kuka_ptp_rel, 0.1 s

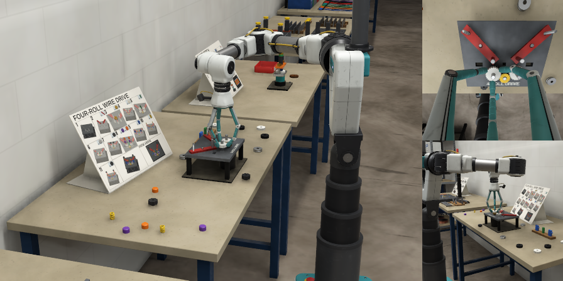R joints 87 49 -91 113 -95 87 16, 435 -139 117, 1 0 -100, -66 -75 0, 31, tips 0 -20 199, 19 12 199, -19 11 199. Torso joints 366. Base. Camera 264 1995 927, 9 -93 -35, -100 -10 -1

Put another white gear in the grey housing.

PTP_REL {A1 -0.19, A2 0.06, A3 -0.09, A4 -0.02, A5 -0.21, A6 -0.18, A7 -0.06}
GRIP(16.2)
